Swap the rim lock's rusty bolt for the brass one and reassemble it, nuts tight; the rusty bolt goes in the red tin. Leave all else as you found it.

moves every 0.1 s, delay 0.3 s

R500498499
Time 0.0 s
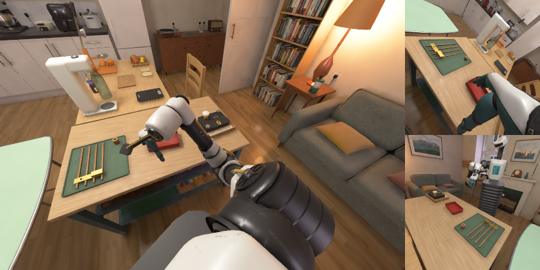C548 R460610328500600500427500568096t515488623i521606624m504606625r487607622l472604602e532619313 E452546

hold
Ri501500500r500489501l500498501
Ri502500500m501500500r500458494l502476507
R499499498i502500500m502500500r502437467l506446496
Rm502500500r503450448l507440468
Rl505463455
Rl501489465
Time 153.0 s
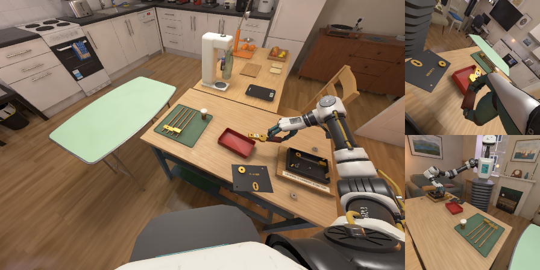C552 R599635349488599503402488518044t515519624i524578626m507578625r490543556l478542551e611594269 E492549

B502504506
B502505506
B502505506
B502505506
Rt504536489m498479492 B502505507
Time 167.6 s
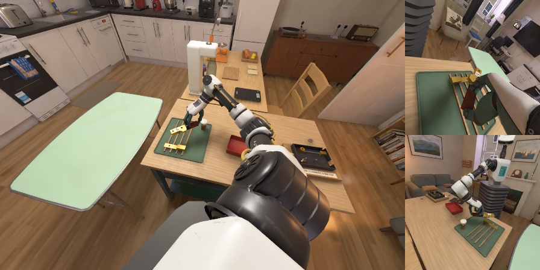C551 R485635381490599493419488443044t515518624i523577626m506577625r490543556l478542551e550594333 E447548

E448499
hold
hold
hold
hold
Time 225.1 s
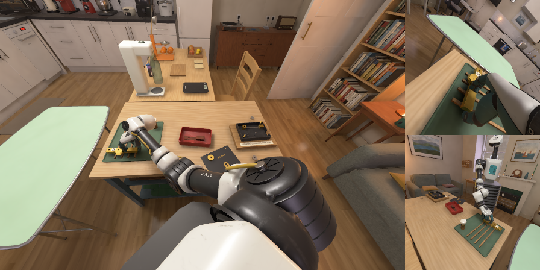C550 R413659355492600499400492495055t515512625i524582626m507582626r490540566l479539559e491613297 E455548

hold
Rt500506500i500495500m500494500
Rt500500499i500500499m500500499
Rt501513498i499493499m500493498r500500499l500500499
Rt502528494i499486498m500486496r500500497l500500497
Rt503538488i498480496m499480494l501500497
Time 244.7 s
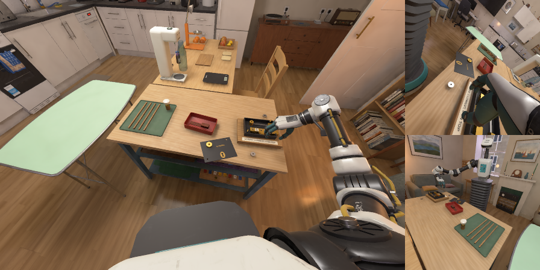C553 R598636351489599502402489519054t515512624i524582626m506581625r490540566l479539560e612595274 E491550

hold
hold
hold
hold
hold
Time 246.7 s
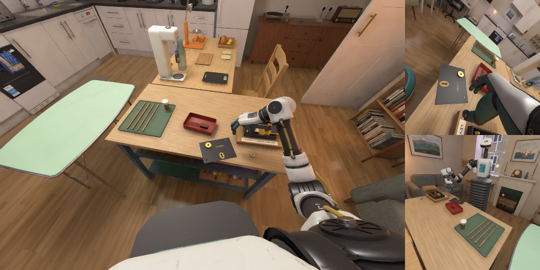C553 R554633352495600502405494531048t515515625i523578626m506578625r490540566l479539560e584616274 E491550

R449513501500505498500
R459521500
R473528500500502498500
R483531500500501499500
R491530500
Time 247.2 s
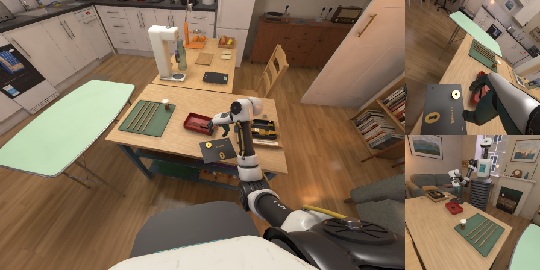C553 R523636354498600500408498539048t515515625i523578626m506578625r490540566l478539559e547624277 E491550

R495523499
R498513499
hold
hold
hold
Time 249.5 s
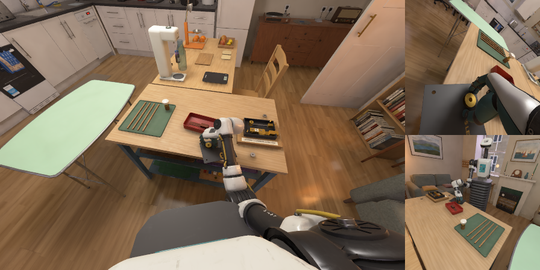C553 R515662355500600500409500542043t515517625i524575626m506576625r490540566l478539559e538627270 E491550

Rt500505500i500492500m500495500
Rt500505500i500492500m500495500
R500500499t500506500i500498499m500495500
Rt500501500m500495500
R500500498500500499500t500508498i499492498m500497499
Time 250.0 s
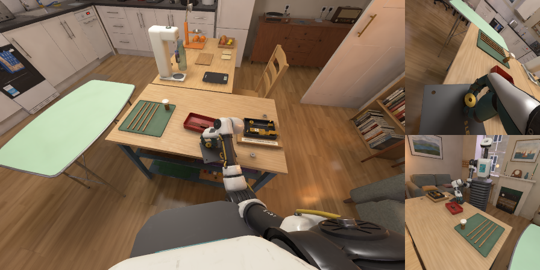C553 R515662355500600500409500542030t515523625i524567626m506569625r490540566l478539559e538627270 E491550

Rt501519494i498484496m500492496r500500497l501500498
Rt503531489i497479494m499486493
Rt504534487i497478493m499485493r500500497l501501497
Rr500500497
Rr500500497l500500498
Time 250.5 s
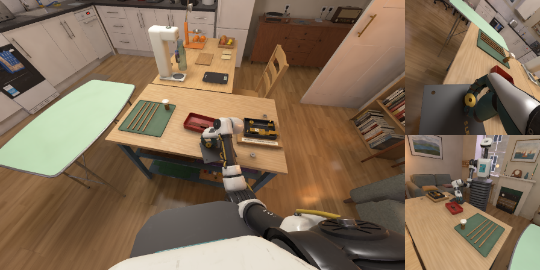C553 R515662355500600500409500542025t515525625i524565626m506565625r490540565l479539558e537627270 E491550

R500500499r500500497l500500498
hold
Rm500488495r500500497l500501498
R501497499501500502500
R502490498503500505500i495479492r500501497l500501498
R504483497505500510500t504530489i495480493m500489495l500501498
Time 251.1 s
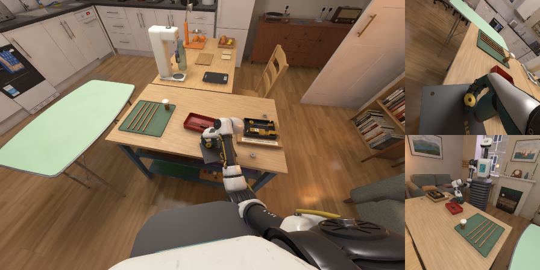C553 R515662355500600500409500542023t515526625i526564626m506563625r490540560l479540555e538627270 E491550

R505476497506500513500t505532488i495479492m499488494
R508472495507500515500t505533487i495478492m499487494r499501499l500501499
R509472495507500516500
R510473494507500516500r499502499
R511475494507500516500
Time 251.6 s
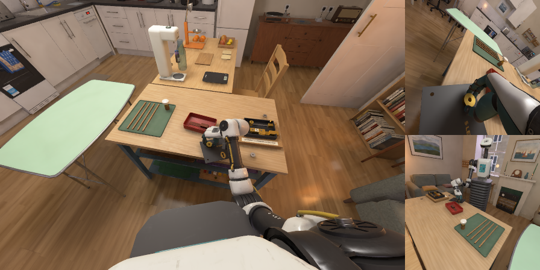C553 R516658354489599505410488542023t515526624i526565627m506564625r491541557l478541551e544629267 E491550

R511476493507500515500
R513476493507500516500
R513477492507500516500
R515479492507500516500
R514480492507500515500
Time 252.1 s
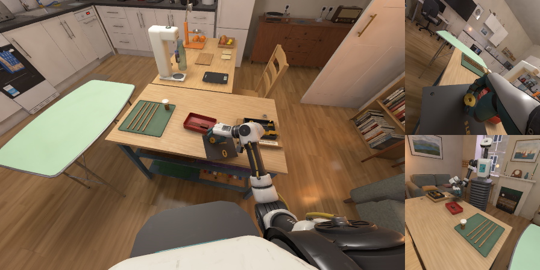C553 R520646352464592517417461539023t515526624i525565627m506564625r490543556l478542551e564629260 E491550

R514479493506500513500
R510478494504500509500
R505478496502499505500
R500479497501499503500
R499480499t506535487m500489496
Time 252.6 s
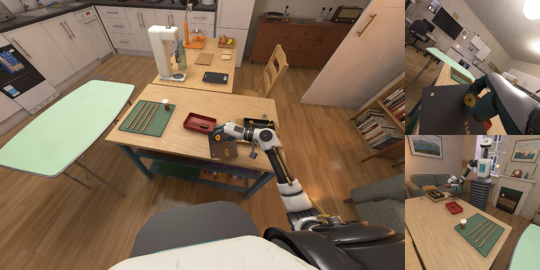C553 R526636349443578527429437533023t515526625i525564627m506563625r490543556l478542551e587623253 E491550

R499484499500500500500
R500489499
hold
hold
hold
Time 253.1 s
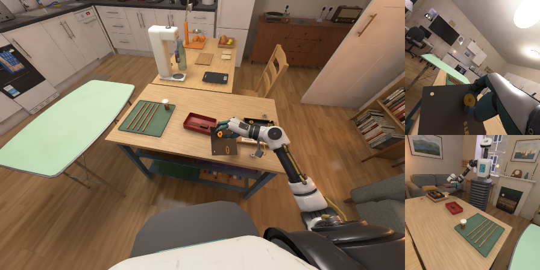C553 R527627349439574528433433531023t515525625i525564626m506562625r490543556l478542551e593618254 E491550

hold
hold
R499489499
R499480499
R499473499500500499500
R499472499
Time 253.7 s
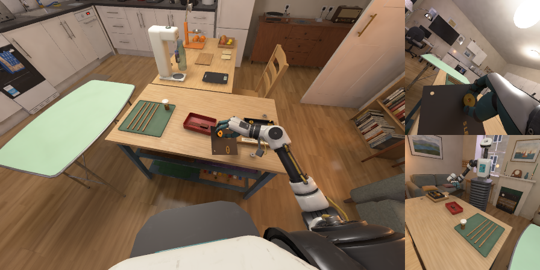C553 R527627349439574528433433531023t516525625i525564626m506562625r490543556l478542551e594618254 E491550

R500472499
R502473500
R511479504500502500500
R522486509500504500500
R534492514500506500500
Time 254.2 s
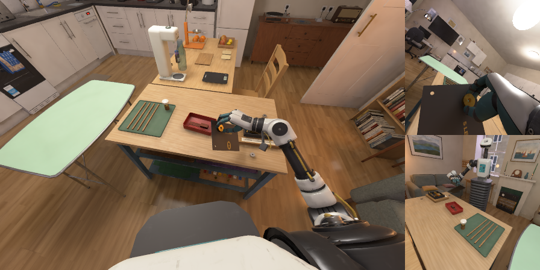C553 R527615349439574528432433531023t516525625i525564626m506562625r490543556l478542551e598615256 E491550

R541496517499507500500
R545497519499507500500t504535486i495479491m500491496
R545498519500507500500
R545497519500507499500
R545497519500507499500
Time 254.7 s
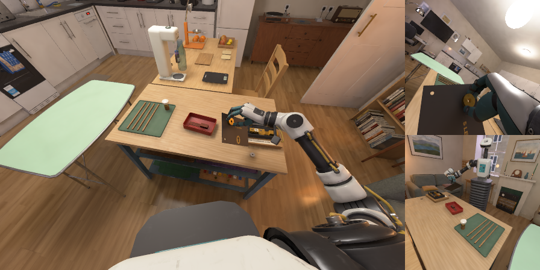C553 R539611354441574532435433536023t516524625i525564626m506562625r490543556l478542551e610602257 E491550

R545496519500507500500
R545496519500507500500
R545496519499507500500
R545497519499507500500
R545497519500507500500
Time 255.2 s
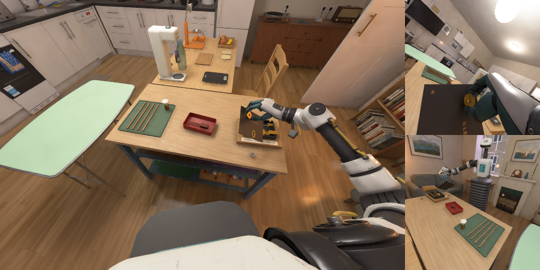C553 R563611364445574539441432544024t516524625i523563626m506562625r490543556l478542551e618590258 E491550

R543498518500507500500t503536486i497480492
R539500516500507499500
R531505513499506499500
R520512507
R508518502
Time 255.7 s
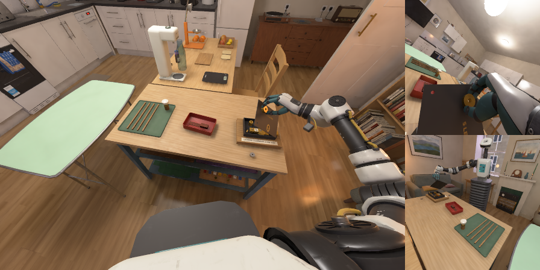C553 R585611374449573545447432551024t515524625i523563626m506562625r490543556l478542551e618587263 E491550

R501518499
R498514500500501499500
R494511503498501496500
R490511506495502492500
R486511510491501489500
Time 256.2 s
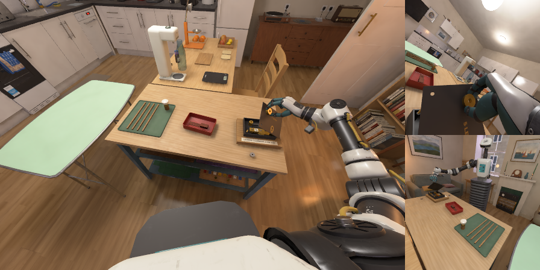C553 R592619377451574546449432553024t514524625i523563626m506562625r490543556l478542551e614591266 E491550

R485512512489501487500
R486513513488501487500
R487514512489501487500
R488514510489501488500
R489514509489500489500
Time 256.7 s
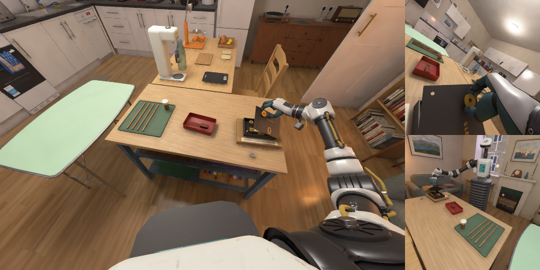C553 R588627382463585537441448561024t514525625i523564626m506563625r490543556l478542551e607597271 E491550

R491512507490500490500
R492509505492500492500
R495504502
hold
hold
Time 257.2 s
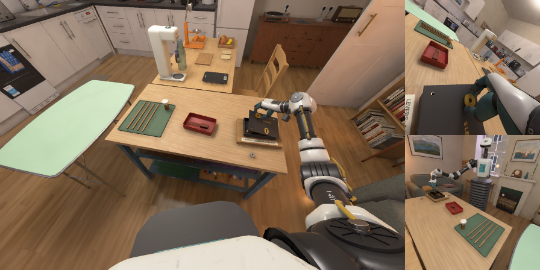C553 R584635386480596521434471569024t514525625i523564626m506563625r490543556l478542551e594602283 E491550

hold
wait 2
R497498500499500499500
R495499501498500498500
R493500503498500498500
R494500503498500498500
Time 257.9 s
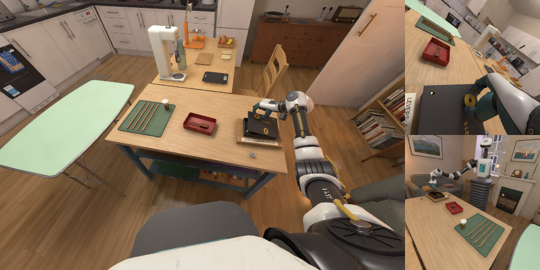C553 R584637387482597519433474570024t514525625i523564626m506563625r490543556l478542551e591603285 E491550

R495501502498500497500
R496502501497500497500
R497502500497500497500
R497502500497500497500
R498502500498500497500
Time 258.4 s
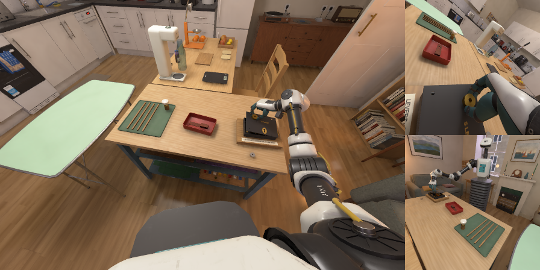C553 R582639388486598515432480571024t514525625i523564626m506563625r490543556l478542551e587603288 E491550

R498502500498500497500
R499501499498500498500
hold
hold
hold
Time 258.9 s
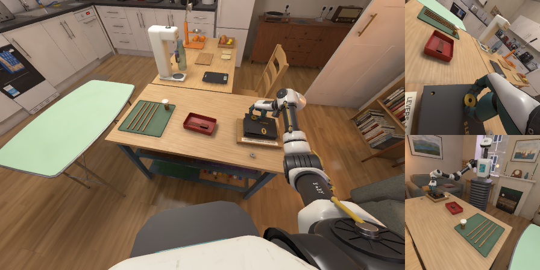C553 R581641388490599511432485571024t514525625i523564626m506563625r490543556l478542551e584603291 E491550

hold
hold
R499498499500500499500
R498499499499500498500
R498501499498500497500
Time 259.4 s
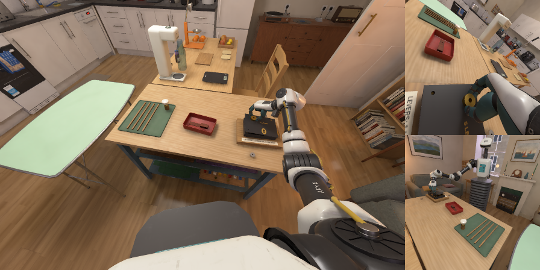C553 R581642388491599509431487572024t514525625i523564626m506563625r490543556l478542551e583603292 E491550

R498501500498500498500
R498502500498500498500
R498501500498500498500
hold
hold
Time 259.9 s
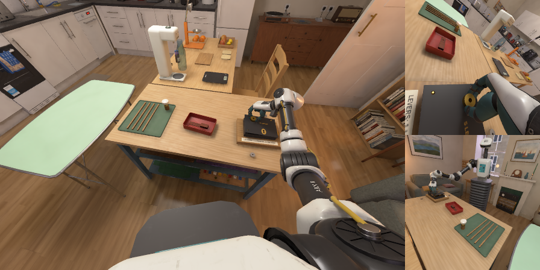C553 R581643389494600507431490572024t514525625i523564626m506563625r490543556l478542551e582603293 E491550

hold
hold
hold
hold
R499500499498500498500
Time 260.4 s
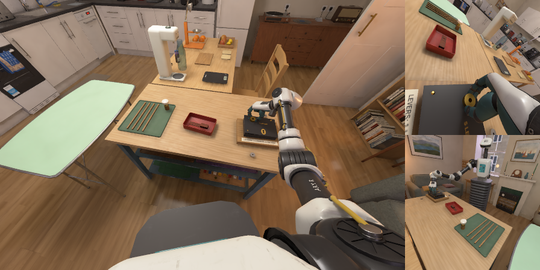C553 R581644389495600505431493572024t514525625i523564626m506563625r490543556l478542551e580602294 E491550

R498503499497500497500
R497505500496500496500
R497504500496500496500
R498502499
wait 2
R499499498t504527491i499484495m500492497
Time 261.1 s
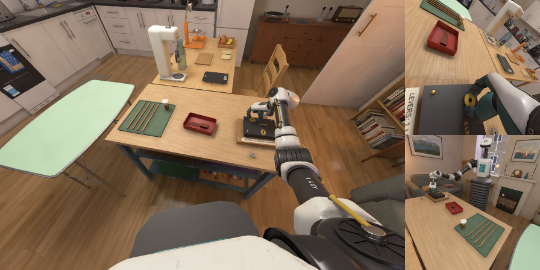C553 R581647389499600501431499572024t514526624i523565626m506563625r490543556l478542551e577601297 E491550

Rt501509498i500495499m500497499
Rt500499500i499501500m500501500
Rt500497500i499503500m500503500
Rt500496500i499505500m500505500
Rt501488499i500515499m500515500r500498504l501498503
Rt501491499i500516498m500512500r500499504l500499503
Rt501495500i500515498r500498507l500499504
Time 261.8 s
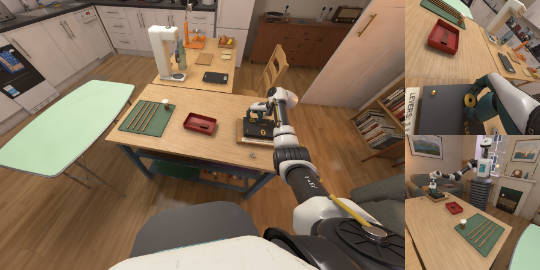C553 R581647389500600500431500572027t514523625i523566626m506565625r490543556l478542551e577601297 E491550

Rt500501500i500505499l500499502
Ri501498501r500500504l501498504
Ri501495501r500500502
Rm501501501r500500502l501499503
Ri500497500r500500502
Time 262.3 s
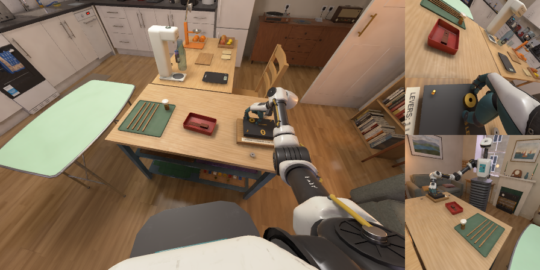C553 R581647389500600500431500572052t515514624i523584624m506578625r490540563l478540555e576601297 E491550

hold
hold
R500489499
R499479497500499499500t500505500i500495500m500495500
R499474490500495499500
R497479478500490500500t500501500i500499500m499499499
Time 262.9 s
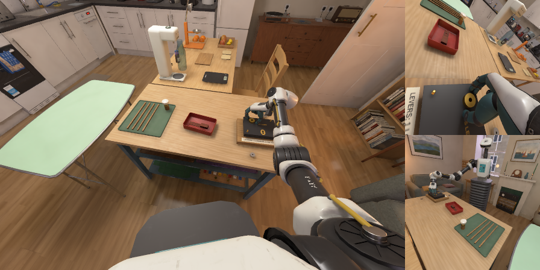C553 R581647389500600500431500572048t515515624i524578625m507578626r490541566l479539559e576601297 E491550

R496487464500482500500t501508499i500497500m499496499r500500499l500501500
R494494452500475500500t500501500i500499500m500499500r500499500
R493498444500470500500t501508499i499495499m500495499r500500499
R492499439500467501500t500498500i500501500m500501500r500500501
R492498438499467501500t500498501
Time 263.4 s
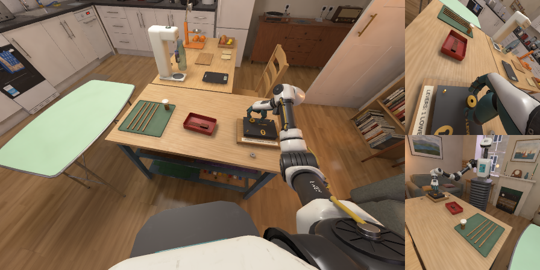C553 R580639380501600500420501560037t515522624i524573625m506573625r490541566l479539559e582603293 E491550

R492499439499467501500t499496501m500502501
R493503443499470501500
R494509451499474501500
R495518463499480501500
R497525476499487501500
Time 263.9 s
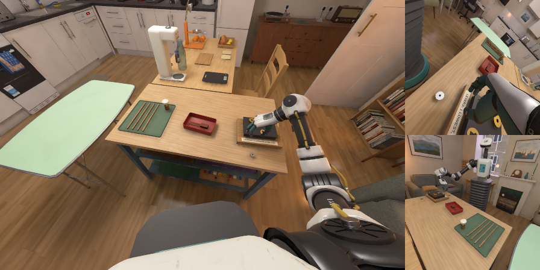C553 R576639352501600501401501511038t515521624i524574625m506574625r490540567l478539559e596607276 E491550

R497527487499493501500
R498523494500497500500
R499513498
hold
hold
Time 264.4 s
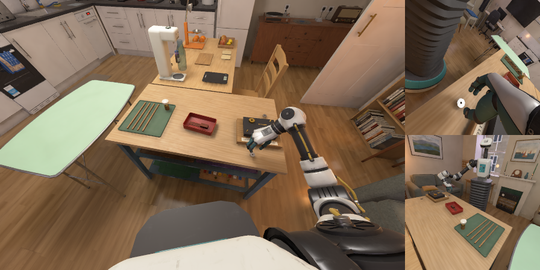C553 R574648339500600500401500487038t515521624i524574625m506574625r490540567l478539559e599609267 E491550

hold
R499498499
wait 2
R499506500
R499514500499500500500
R499520500
R499519500
R499516499
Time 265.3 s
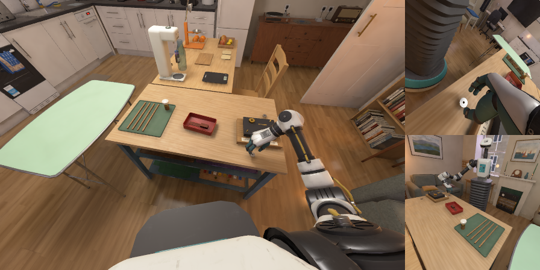C553 R574653339500600501401500486038t515521624i524574625m506574625r490540567l478539559e597611267 E491550

R499511499
R499505499
hold
R499499499
Rt500506500i500496500m500495500
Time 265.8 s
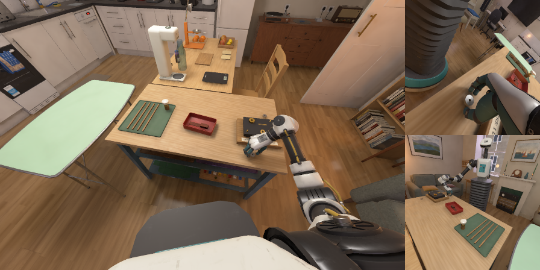C553 R574662339500600499401500486038t515521624i524574625m506574625r490540567l478539559e593614267 E491550

hold
Ri500496500m500495500
Rt500504500i500496500m500495500
Rt500504500i500496500m500495500
Rt500504500i500496500m500495500
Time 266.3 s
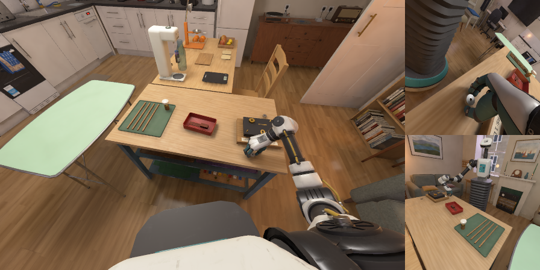C553 R574662339500600499401500486031t515525624i524571625m506570625r490540567l478539559e592614267 E491550

Rt500504500i500496500m500494500
Rt500499499i500496500m500499499
Rt500504499i500499500m500498499r500500499
Rt501510497i499498499m500496498r500500498l501500499
Rt501515497i499497499m500494498r500500497l501500497
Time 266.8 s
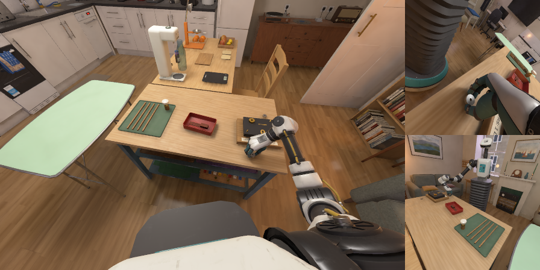C553 R574662339500600499401500486021t515528625i524565625m506563626r490540567l478539559e592614267 E491550

R499498499t501511497m500495498r500500497
Rr500500497l501500498
Rt500509498i499495499r500500497l500500498
Rr500500497l500500498
hold
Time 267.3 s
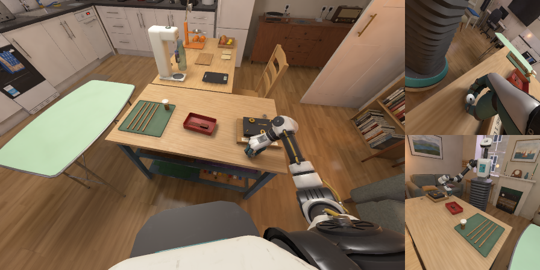C553 R574662339500600499401500486019t515530624i524566625m506563625r490540563l479540556e592614267 E491550

Rr500501497l500501498
hold
R499493499
R499484499t501510497r500501498l500501498
R499475500
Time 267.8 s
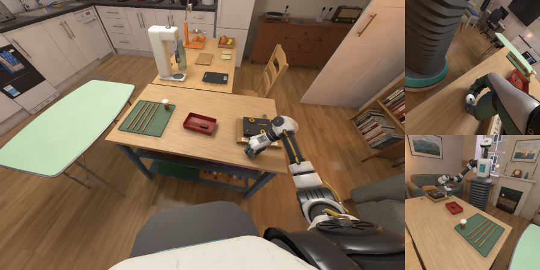C553 R574662339500600499401500486019t515530624i523565625m506563625r490541559l478540553e592614267 E491550

R500470502
R499468505r500501499
R498468508
R497469513500501500500
R496471517
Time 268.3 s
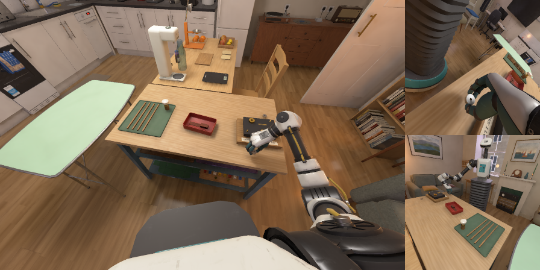C553 R574655339500600500401500486019t515530624i523565626m506563625r490542557l478541551e595612268 E491550

R495474526500502500500
R493477537500502500500
R493482546501503500500
R492489548501503500500
R493495541501503499500t501511497i499494498m500494498r499501499
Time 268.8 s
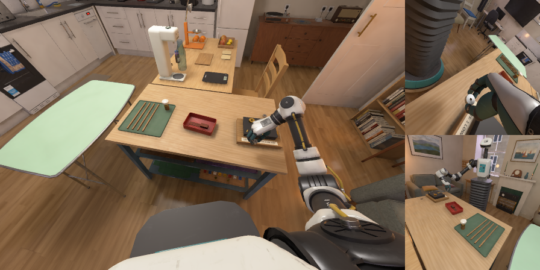C553 R573640348500600500401500488019t515530624i523565626m506563625r490542556l478541551e594608276 E491550

R494497531500502499500t501513497i499493498m500493498
R496497518t501513496m500493497
R498498508
hold
R500498499501501500500
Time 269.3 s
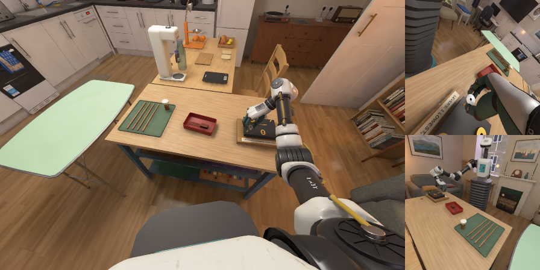C553 R570637367500600499400500492019t515530624i523565625m506563626r490543556l478542551e578601296 E491550

hold
hold
hold
hold
R499503499500499500500
